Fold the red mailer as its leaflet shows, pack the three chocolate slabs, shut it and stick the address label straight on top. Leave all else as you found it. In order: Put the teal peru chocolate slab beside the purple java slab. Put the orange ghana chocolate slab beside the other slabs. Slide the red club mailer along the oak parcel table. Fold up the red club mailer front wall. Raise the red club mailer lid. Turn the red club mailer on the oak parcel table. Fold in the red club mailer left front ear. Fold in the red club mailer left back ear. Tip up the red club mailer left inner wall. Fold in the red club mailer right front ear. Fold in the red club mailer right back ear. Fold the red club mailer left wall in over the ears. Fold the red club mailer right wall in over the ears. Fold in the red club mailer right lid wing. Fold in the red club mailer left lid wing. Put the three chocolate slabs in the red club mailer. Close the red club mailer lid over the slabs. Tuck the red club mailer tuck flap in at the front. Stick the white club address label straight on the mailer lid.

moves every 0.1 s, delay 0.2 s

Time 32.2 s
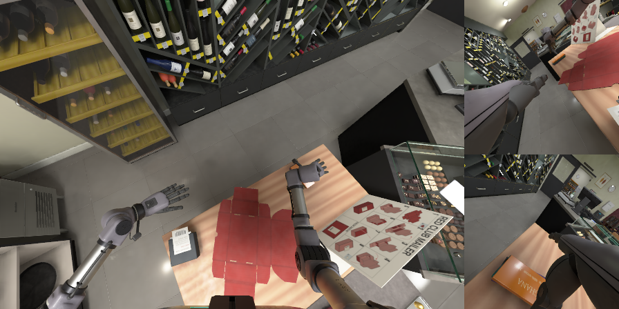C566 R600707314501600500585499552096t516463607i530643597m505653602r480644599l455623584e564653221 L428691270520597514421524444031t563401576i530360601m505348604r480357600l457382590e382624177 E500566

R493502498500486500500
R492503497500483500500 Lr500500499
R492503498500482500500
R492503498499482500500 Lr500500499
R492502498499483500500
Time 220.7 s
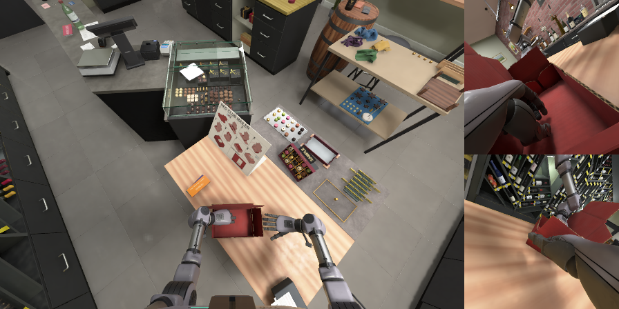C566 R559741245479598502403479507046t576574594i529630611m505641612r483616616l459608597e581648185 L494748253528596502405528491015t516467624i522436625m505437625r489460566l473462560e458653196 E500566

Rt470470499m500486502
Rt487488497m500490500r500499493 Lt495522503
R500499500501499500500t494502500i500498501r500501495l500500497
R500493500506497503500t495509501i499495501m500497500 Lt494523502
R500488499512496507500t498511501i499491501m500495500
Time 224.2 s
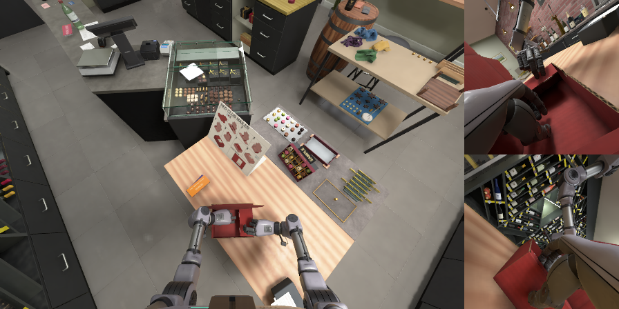C566 R523738245442578524418446481052t513513624i524584625m505577625r489540566l473538560e566653190 L494748253528596502405528491017t515468624i522436625m505437625r489460566l473462560e458653195 E500566

R499503499500503491500m500499500
R500502499500503491500t502507500i500496500m500496500r500500499l500500499 L500509499
R500502499500503492500
R501503499500502493500i500496500m500495500
R502503500500502493500t501505500i500496500m500495499
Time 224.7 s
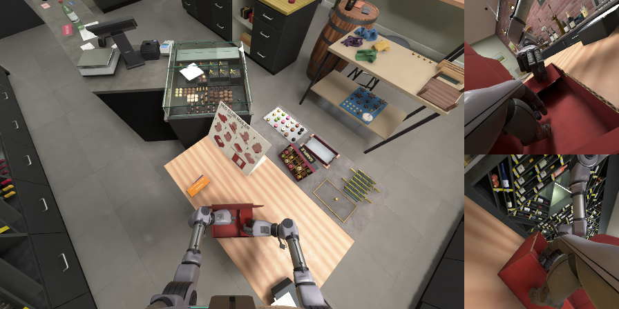C566 R524740245459587527409461486046t515518624i524582625m505577625r489540564l473538557e561652181 L494748253528596502405528491016t515468624i522436625m505437625r489460566l473462560e458653195 E500566

R502502500501502494500i500495500m500494499
R503502500501502494500t501504500m500494499
R503502500500502495500i500495500m500494499
R503501500500502495500t500505499
R504501500500501495500i500496500m500494499
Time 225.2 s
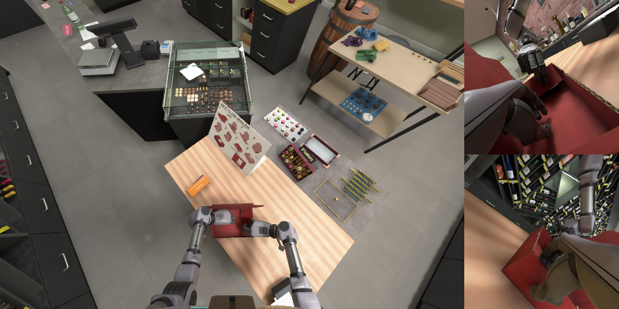C566 R525741245470591529405471489039t516523624i523579625m505574625r489540563l473538557e557651177 L494748253529596502405529491016t515468624i522436625m505437625r489460566l473462560e458653195 E500566

R504501500500501497500t500504499i500496499 Lt495522501
R505501500501500500500
R506501500501499502500
R506501500501499504500i500497500
R505501500502498504500 Lt495522503
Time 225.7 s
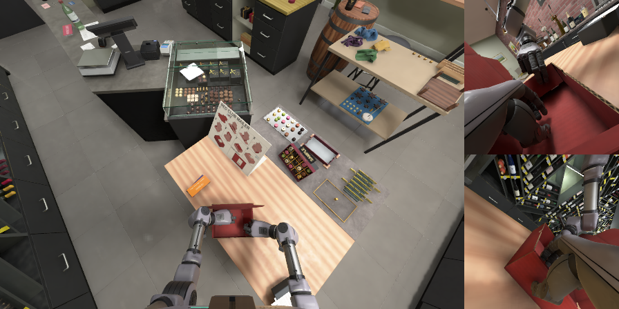C566 R526741245473592530404475491032t516527623i523576625m505572625r489540563l473538557e556650176 L494748253529596502405529491016t515468623i522436625m505437625r489460566l473462560e458653196 E500566

R505500500502498504500
Rt500501500i500496500m500495499 Lt495521503
Rt500504499i500494499m500493498r500500499
R501500500t500505499m500492498l500500499 L501500500500500500500t496521503
Rt500506499i499493499m500492498 L501500500t496521504
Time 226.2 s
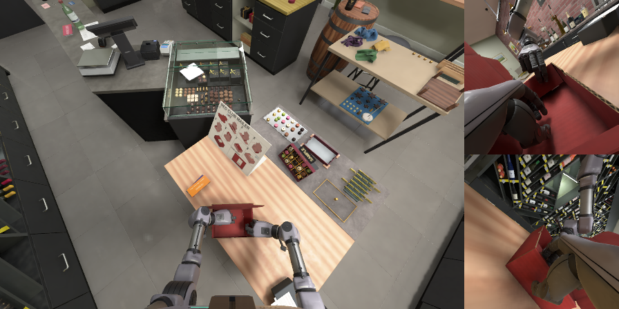C566 R527741245467589531405470488031t516528623i523576625m505572626r489540563l473538557e560651178 L494748253529596502405529491017t515468623i522436625m505437625r489460566l473462560e458653196 E500566

Rt500505499m500492498
Rt500505499i499493499m500491498r500501499 Lt497514502
Rt500507498i499493499m500491497 Lt497514501
R501500500t501508498i499493499m500491497l500501499 Lt497513501
Rt501509497i500493499m500491497r500500499 Lt498512501
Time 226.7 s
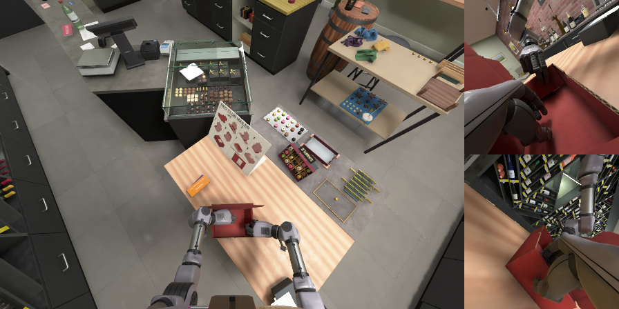C566 R527741245468589531405470488021t516533622i523571625m505568625r489541562l473538556e560651178 L495747253529596502405529491022t514473626i522436625m505437625r489460566l473462560e459653195 E500566

Rt501510497m500491497 Lt498511501
Rt501512496i500494499m500491497
Rt502513496i500494499m500491497 Lt498510500
Rt502514495i500494499m500491497r500500499l500500499 Lt498509500
R500500500t502515495i500493499m500490497
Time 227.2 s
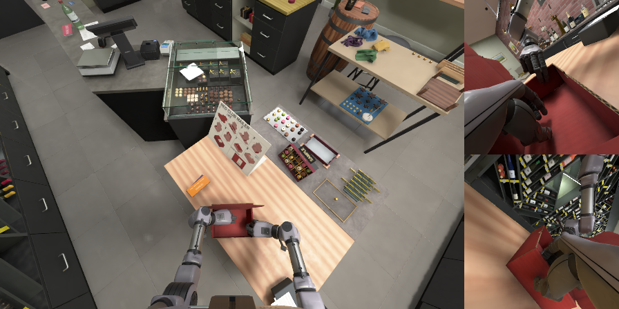C566 R527742245468589531405470488014t515536622i522567624m505564624r489541561l473539555e560651178 L495747253528596502405528491021t514473625i522436625m505437625r489460566l473462560e459653195 E500566

R502500500500500501500t502517494i499492498m500489496 Lt499508501
R503501501t502519493m500488496r500501499l500500499 Lt499507501
R502501501t502520492i499490497m500486495 Lt499507501
Ri499489497m500485494 Lt499506501
Rt503521492m500484494r500500499 Lt500506501
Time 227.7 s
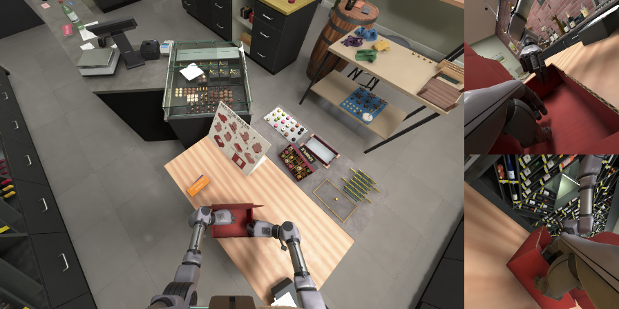C566 R528742246467589531406469488013t515537622i522566625m505564625r488542560l473539554e561651178 L495747253528596502405528491020t514472624i522436625m505437625r489460566l473462560e458653195 E500566

Rt503522490i499488496m500484493 Lt500505501
Rt503523490
Rt504524489i499488496m500483493 Lt500504501
R501501500500500503500 L500503499
R502501500500500508500t504526488i499487496m500482492l500501499 L500504499
R502501500500500511500 L500505499t501504501
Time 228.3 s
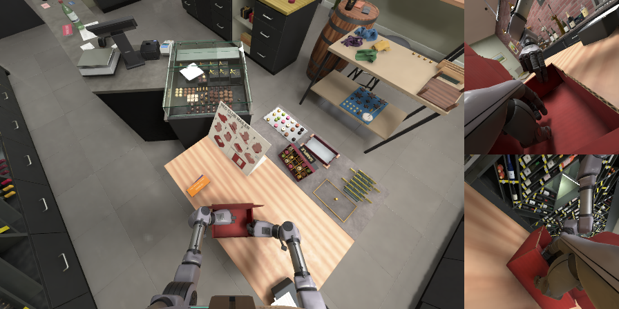C566 R528741246467589531406469488012t515537622i522566625m505564625r488542559l473539554e561651178 L494747253528596502405528491020t514471624i522436625m505437625r489460566l473462560e458653195 E500566

R502501500500500512500t504527487i499486496m500481491r500500499 L500506499
R502501500500500511500t505528486i499485495m500480490 L500507499t501504502
hold
Rt506529485i499483494m500478489r500501499l500500499
R500499500499500501500 Lt499507502
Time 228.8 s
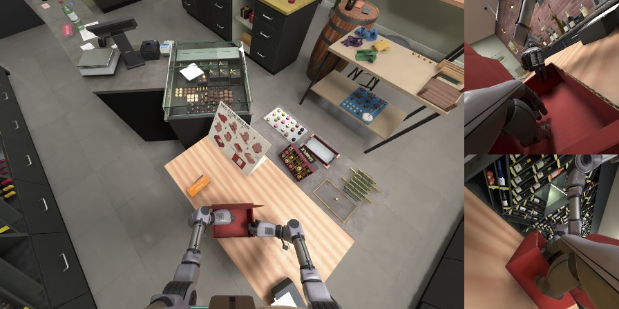C566 R528742245452582532412453487012t514538622i522566625m505565626r488542558l472540553e567652185 L494748253528596502404528491016t515468624i522436625m505437625r489460566l473462560e458653196 E500566

Rt506530484i499482494m500477488 Lt499508502
Rt506531483i499482493m500476487
Lt499509502
Rt507533482i499481493r500500499
Rt507533481m500475486l500501499 Lt499510502
R499500500500501499500t506528485i499484494m500478488
R499502500500502494500t505522491i499487496m500481491 Lt498510502
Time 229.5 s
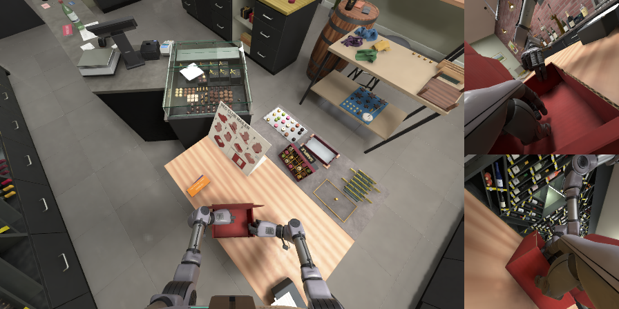C566 R528742245451581531413452488011t514539622i522566625m505565626r488543556l472540552e567652185 L493748254528596502404528491015t516467624i522436625m505437625r489460566l473462560e458653196 E500566

R498503500500502489500t505517493i499490497m500483492 Lt498510502
R498505500500502487500t504514495i499491497m500485493 Lt498510502
R498507500500503487500t504513496i500493498m500486494 Lt498511502
R498509499500503487500t502512496i499492498m500488496
R498511499500503486500t502511496i499493498m500489496
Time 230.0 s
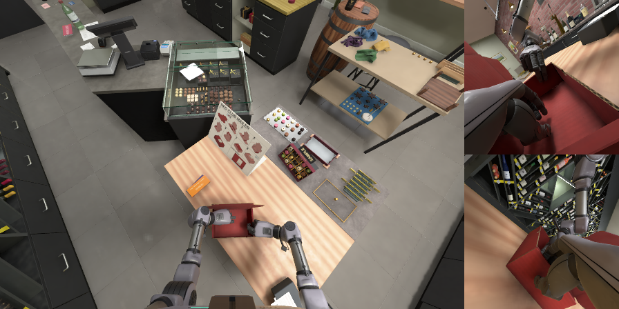C566 R528742246465588532406466490012t515538622i522566625m505564625r488543556l472541551e563651179 L494748253528596502404528491016t515468624i522436625m505437625r489460566l473462560e458653196 E500566

R498512499500503485500t502510496 Lt499512502
R499511499500502488500t502510497m500489496
R501509499499501493500i499493499m500490497 Lt498512502
Ri500494499
R503508499 Lt498513502
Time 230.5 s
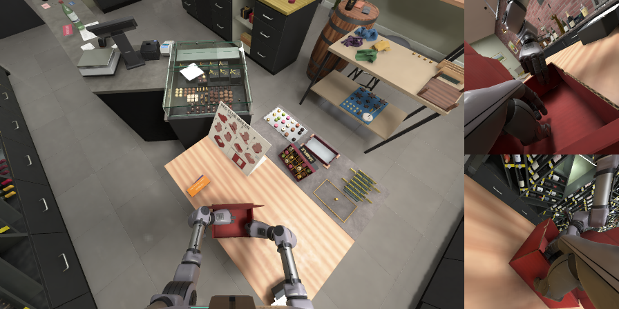C566 R527744246485593534401486494015t514534623i522566624m505564624r488543556l472541551e552649173 L494748253528596502404528491016t515468624i522436625m505437625r489460566l473462560e458653196 E500566

Rt502512497
R503507499t503521492i499489497m500486495r500500501l500499501 Lt498513502
R503506499t506534483i499482494m500479491
R503504499t506538479i498479492m500477489 Lt498513502
R502503499r500500499
R502502499500500500500l500501499 Lt498514502
R503501500500500503500 L501506498
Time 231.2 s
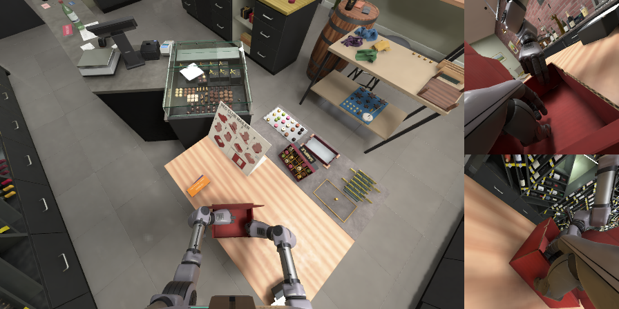C566 R527743246485593534401487494014t514535623i522566625m505564625r488543557l472540552e551649173 L494748253528596502404528491016t515468624i522436625m505437625r489460566l473462560e458653196 E500566

R503501500499500506500
R503501500499500508500
R502500500500500509500i499487495m500482491
R502499499500501509500t507535480i499488496m500482492
R502499499499500510500
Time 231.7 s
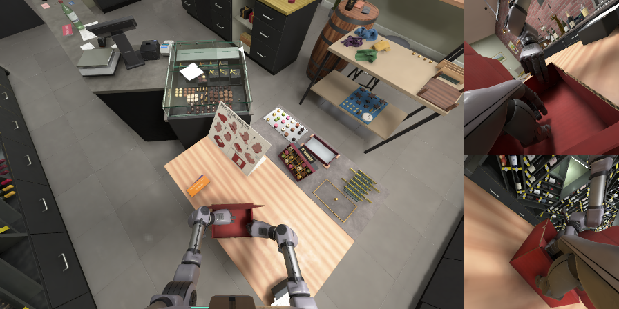C566 R528744246478592533402479494003t514539621i521557622m505558623r488543556l472541551e556650175 L494748253528596502404528491018t515470624i522436625m505437625r489460566l473462560e458653195 E500566

R502499500499500510500t507535480i499486495m500480490
R501499500500500507500m500478489 Lt498512503
hold
hold
R500499500 Lt498512502
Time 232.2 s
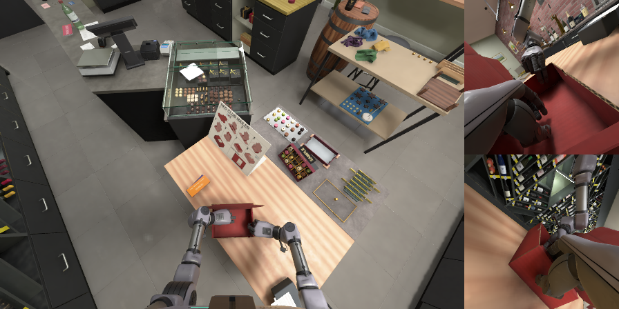C566 R528744246464587533407464495003t513540622i521558624m505559625r488543556l472541551e563651180 L494748253528596502404528491018t515469624i522436625m505437625r489460566l473462560e458653195 E500566

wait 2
R499500500500500495500m500478487 Lt498513502
R497501500500500489500
R496502499500501486500
R496503499500501486500
R496504500500500486500
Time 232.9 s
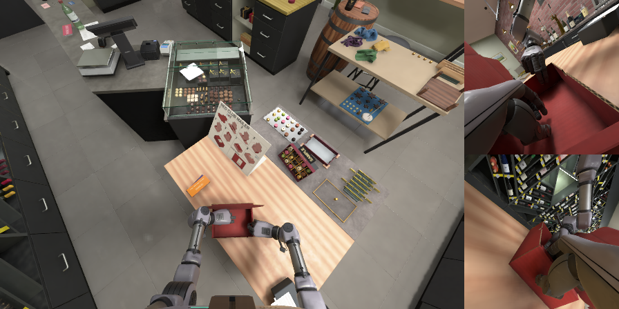C566 R528744246470590533405471494003t513540622i521558624m505559625r488543556l472541551e560650178 L494748253528596502404528491017t515469625i522436625m505437625r489460566l473462560e458653195 E500566

R496504500500500486500
R497504499500501491500 Lt498513501
hold
hold
hold
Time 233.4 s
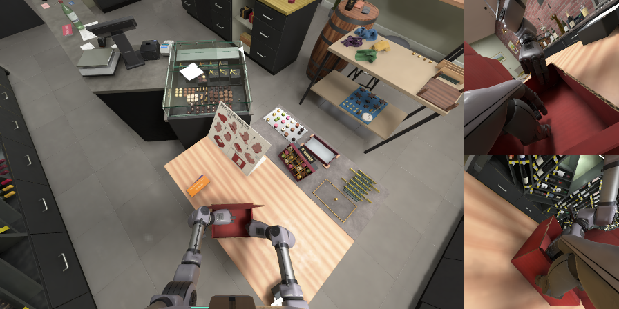C566 R527744246491594534400492494003t514539622i521557623m505557624r488543556l472541551e548649173 L494748253528596502404528491017t515469624i522436625m505437625r489460566l473462560e458653195 E500566

Rt507537479m500481490
hold
Rt505528486i499490496m500485492
R500504500t502510496i500497499m500495498 L500507498
R500503500t500500499i500501500m500500501
R501502500t500499500m500501500 L500508498t499512503
R502501500i500501500 L500508498t499512503
R502500499i500501500m500501499
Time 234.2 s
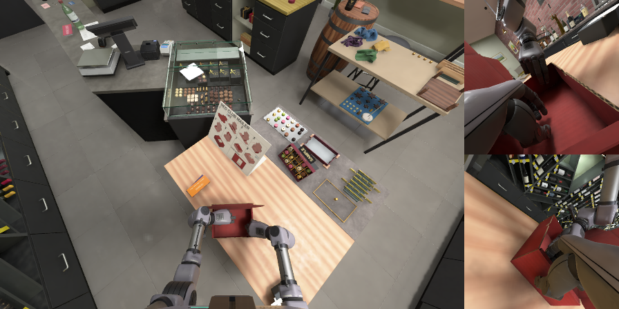C566 R527744246491594534400493495006t514537622i521558624m505558624r488543556l472541551e548649172 L494748253528596502404528491017t515469623i522436625m505437625r489460566l473462560e458653196 E500566

R502499499t500499500i500503500m500503500 L501508498
Rt500491500i501509500m500508500r500499503l500499502
R501495499t501486501i501514501m500512501r500498506l501498505
R501476499500499503500t501489501i501511501m500509501r500498508l501497505 Lt498515503
R504458499499500506500t501494501i500505501m500504501l501498506
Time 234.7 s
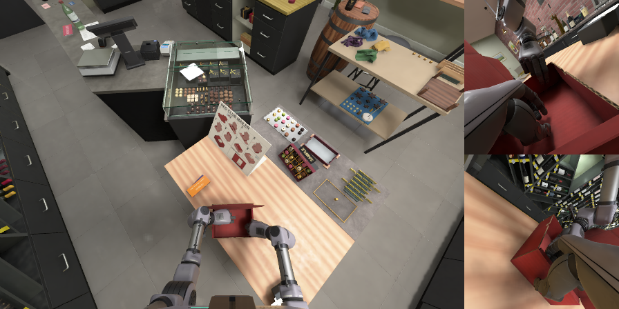C566 R528743246491594534400493495017t514532623i522564624m505564624r488542557l472540552e548649172 L493748254528596502404528491015t516467623i522436625m505437625r489460566l473462560e458653196 E500566

R517458502496502508500i500499501r500499504 Lt497516503
R531470507492503509500l500500503 Lt497516503
R544480512488503510500r500500502 Lt497517503
R549489516486504510500i500499500 Lt497518503
R550499520486503509500
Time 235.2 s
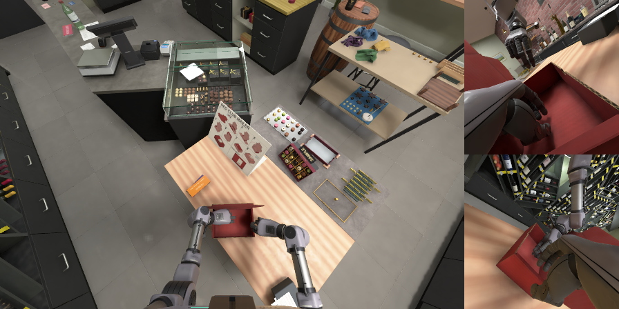C566 R536726248481594527402480499032t515523624i523571625m505570625r489540565l473537559e560646167 L493748254528596502404528491015t515467624i522436625m505437625r489460566l473462560e458653196 E500566

R550506524486501509500
R549509527487500509500 Lt497518503
R546509526488500508500
R528506516492500505500 Lt497519502
hold
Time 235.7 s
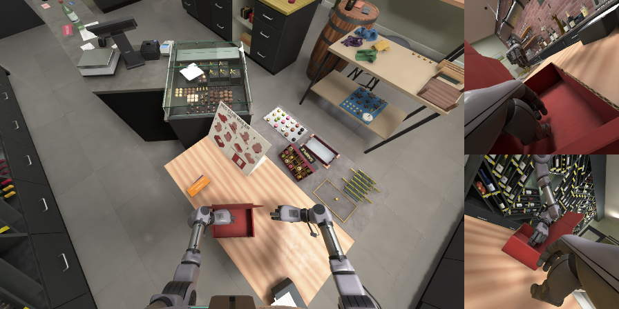C566 R561727259465594503407465509032t515523624i523571625m505570625r489540566l473538559e588647189 L493748254528596502404528491016t516467624i522436625m505437625r489460566l473462560e458653196 E500566

L501509497
hold
Lt497519503
hold
hold
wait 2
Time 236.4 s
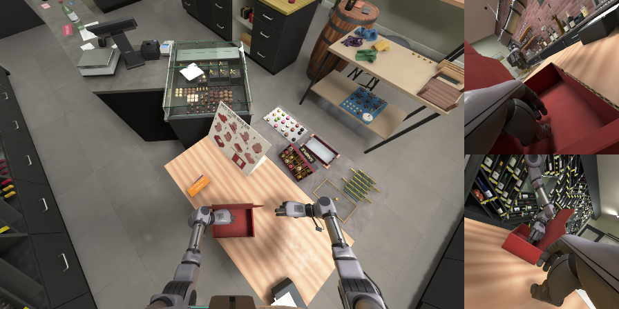C566 R566728261462593499408463510032t515523624i523570625m505570625r489540566l473538559e591647199 L494748254528596502404528491016t515468624i522436625m505437625r489460566l473462560e458653196 E500566

Rt505502501i500504500m500501501
Rt528514498i502523500m500514504r500499507l500500502
Rt547534486i505547492m500541502r500506531l501499514 Lt496520502
Rt547553469i506557481m500560492r497547553l496522540
Rt522561457i505545477m500562478r492598529l487565537
Rt494552462i503525482m500539480r492592505l483582512
Rt482531478i501511490m500518487l487561490
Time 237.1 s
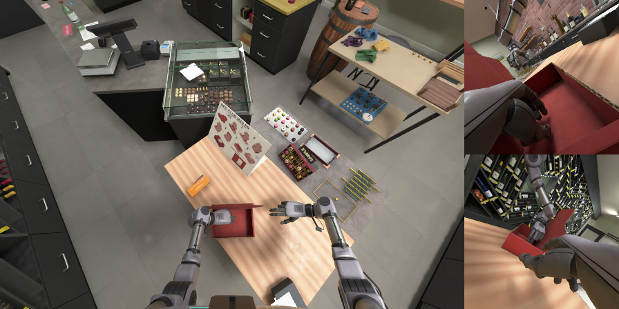C566 R566728261462593499408463510043t568562605i528623615m505620625r488561612l472544588e591647199 L494748253528596502404528491017t515468624i522436625m505437625r489460566l473462560e458653196 E500566

Rt487512493i500503497m500503497r499514491
Rt496497506i499494506m500474515r501493505l499503497
Rt495489512i498486512m500421512r505447517l505478513
Rt487482516i497475518m500397472r508406490l514435507
Rt478481513m500422444r507413451l516422474
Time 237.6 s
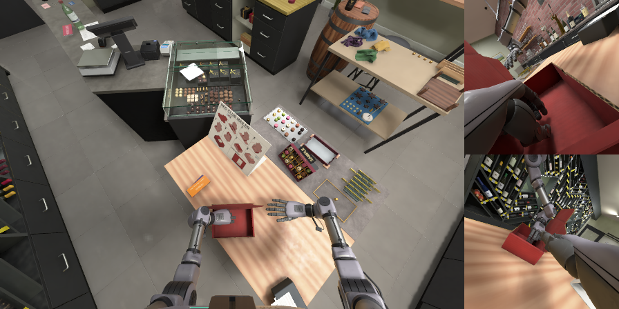C566 R566728261462593499408463510018t556600579i529636605m505633618r481632609l457617591e591647199 L494748253528596502404528491017t515468624i522436625m505437625r489460566l473462560e458653196 E500566

Ri499486507r503451442l511444452
Rt489492503i499493503
Rt497496501m500500493r500500490
Rt499498501m500501495r500501494l500501495
R497501509497498500500m500501495r500502495
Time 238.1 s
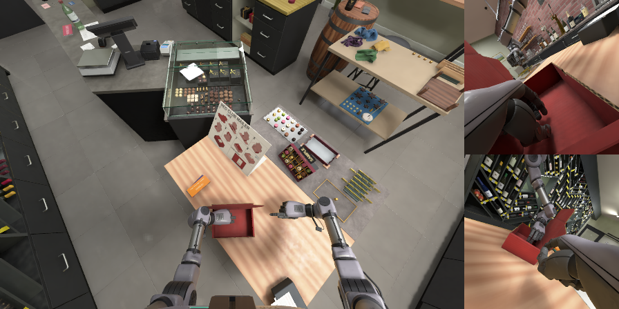C566 R566728261462593499408463510000t534580594i527611621m505539569r489536564l473536557e591647199 L494748253528596502404528491017t515469624i522436625m505437625r489460566l473462560e458653196 E500566

R491502526491495501500m500501497
R487502538487492501500 Lt498519503
R489501539487491501500
R491501534488492501500
R488500523491494500500
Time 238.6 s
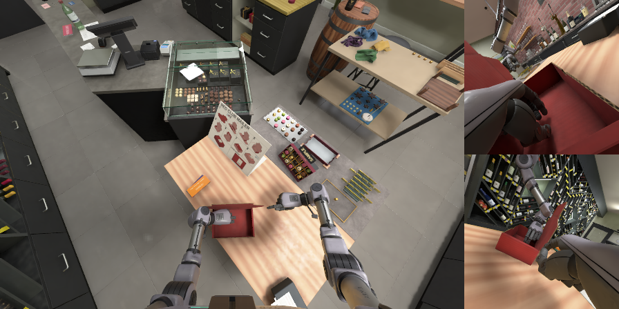C566 R562729272462591484408462508000t533578595i526610621m505540564r489538558l473537555e584649215 L494748253528596502404528491017t515468624i522436625m505437625r489460566l473462560e458653196 E500566

R483499511494496500500
R480500501
R480501497498500499500 Lt496520502
R483501493
R489500490
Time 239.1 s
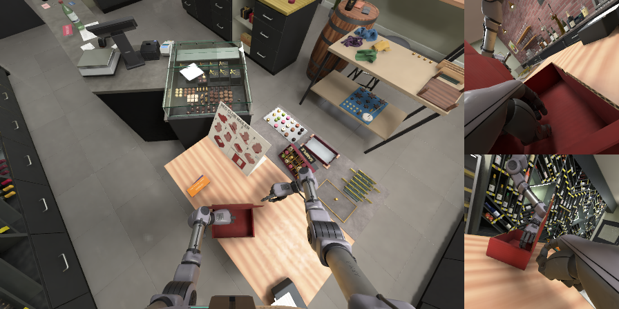C566 R553729280462588470408462505000t533578595i526610621m505540564r489538558l473537555e574645239 L494748254528596502404528491016t516468624i522436625m505437625r489460566l473462560e458653196 E500566

R497500484501500500500
R503501479502501500500 Lt496520502
R504501477504502500500
R500501476505503500500
R496501475506504500500
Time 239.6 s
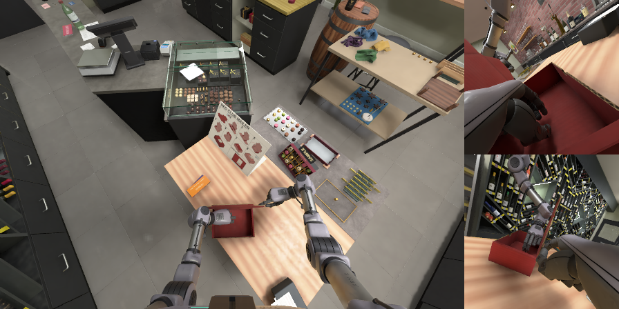C566 R550729273463588471407463506000t533578595i527611621m505540564r489538558l473537555e573650227 L494748253528596502404528491017t515469624i522436625m505437625r489460566l473462560e458653196 E500566

R492501475506505500500
R486500479506505500500
R481500484506505500500
R479498491506504500500
R478497497507504499500
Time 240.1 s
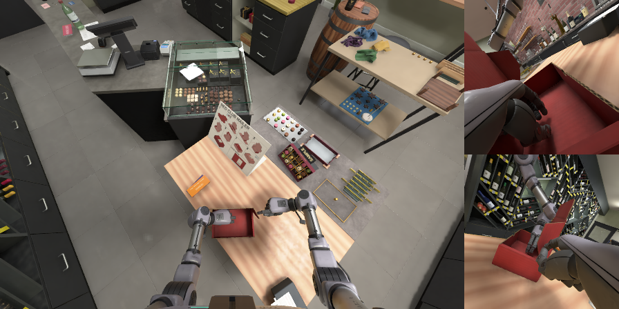C566 R546729262462591485408463510000t533578595i526609622m505540564r489538558l473537555e576652205 L494748253528596502404528491017t515469624i522436625m505437625r489460566l473462560e458653195 E500566

R479497503507504499500
R479497508506504500500i500504498
R482498512505503500500
R484499515504502499500i501506498
R486500518503502499500i501505498
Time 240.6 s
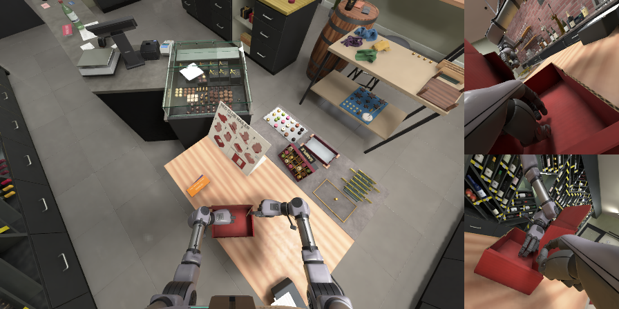C566 R535727263462592498408462512000t533578595i526606622m505540564r489538558l473537555e569653195 L494748253528596502404528491017t515469624i522436625m505437625r489460566l473462560e458653196 E500566

R488501520i501505498 Lt497519502
R491503521499501500500
R494505521497500501500 Lt498519503
R498504514
Ri500501500
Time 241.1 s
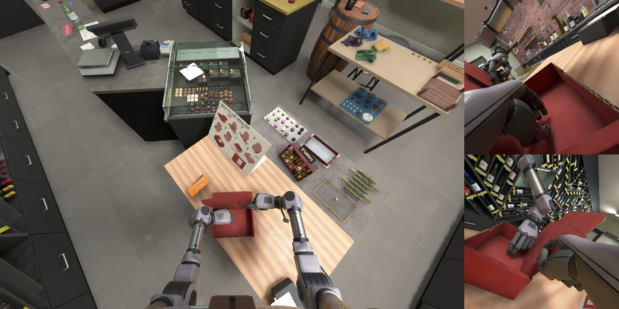C566 R529728273462593500408462513000t533578595i527611620m505540564r489538558l473537555e563655201 L494748254528596502404528491017t514469623i522436625m505437625r489460566l473462560e458653196 E500566

hold
Lt500520502
R501498493501501499500i500499501
R503496484503502499500i500498501 Lt501520502
R506496479i500498501 Lt501520503
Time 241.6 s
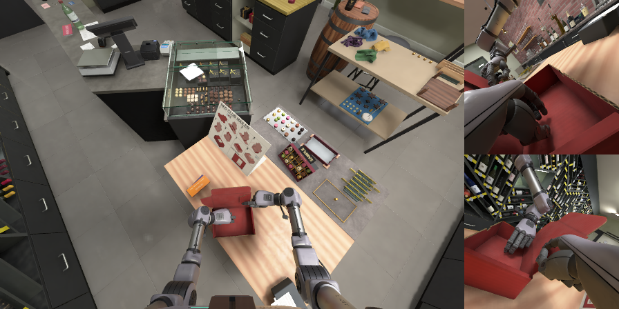C566 R529729275461592499408462513000t533578595i527613620m505540564r489538558l473537555e562655206 L494748254528596502404528491016t513468624i522436625m505437625r489460566l473462560e458653196 E500566

R509498480500500500500
R513500482498499500500 Lt502520503
R515501483496498500500
R516503486495497501500
R518504490495497501500
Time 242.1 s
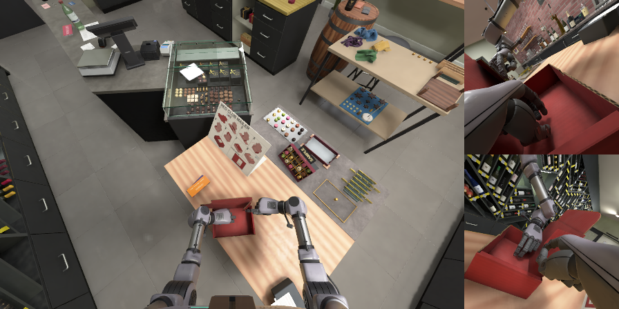C566 R534727265462593500408463513000t533578595i527611621m505540564r489538558l473537555e566654196 L494748254528596502404528491016t514468624i522436625m505437625r489460566l473462560e458653196 E500566

R522503493495497500500i500499500
R526503494495498500500 Lt502521503
R536502492500501500500
R544500489505504500500
R533499491504504499500
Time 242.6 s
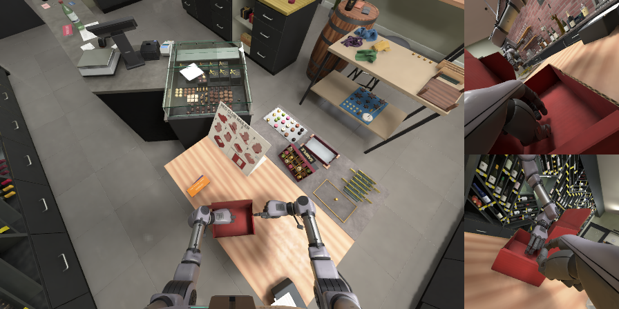C566 R545729261461592491408462512000t533578595i526610621m505540564r489538558l473537555e575652198 L494748254528596503405528491016t515468624i522436625m505437625r489460566l473462560e458653196 E500566

R513500496
Lt501520502
hold
hold
hold
hold
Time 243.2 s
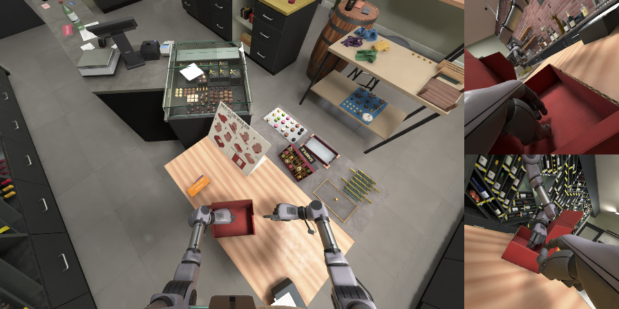C566 R556728258462592496408463514000t533578595i526610621m505540564r489538558l473537555e586649194 L494748254528596503404528491017t515469624i522436625m505437625r489460566l473462560e458653196 E500566

R499500498
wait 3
Rt500499501
Rt499486514i500499501m500499510r500500501
Rt494460528i500498502m500508537r500500503
Rt489433529i500496502m500536556r500501505l500500502
Rt487431517i500496502m500559549r500502506l500501504
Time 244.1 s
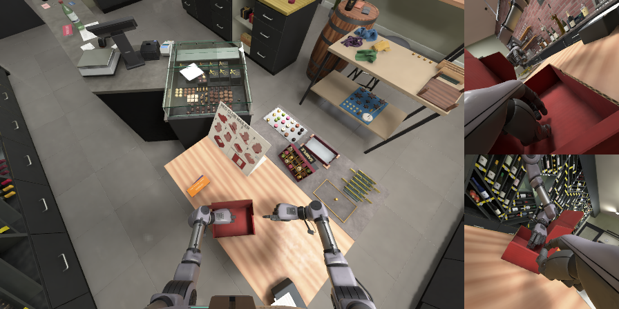C566 R556728258462592496408463514000t533576598i526610622m505540566r489538558l473537555e585649194 L494748254528596503404528491017t515469624i522436625m505437625r489460566l473462560e458653196 E500566

Rt486444502m500554526
Rm500537506r500501503l500501503 Lt500521502
Rm500517500
hold
hold
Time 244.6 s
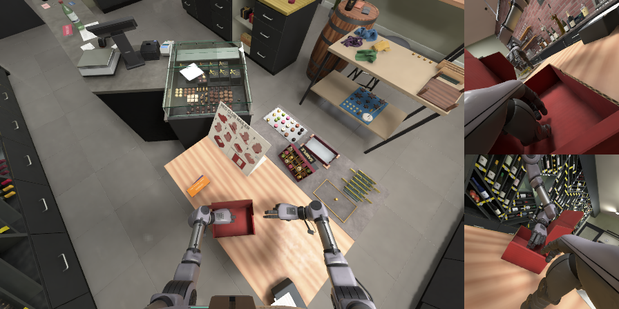C566 R556728258462592496408463514094t516493625i526606624m505599626r489540565l473537559e585649194 L494748254528596503404528491017t515469624i522436625m505437625r489460566l473462560e458653196 E500566

Rt500499500
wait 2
R495497490502502501500t500503501i499493501m500497500 L499503494t501520502
R490493482503504502500t500506502i499489502m500493500 L499496494
R487492476502505502500t500509501i499487501m500490500 L499491495t501518502
R487492480502505502500t500511501i499489500m500489500 L498485498500500498500t500509501
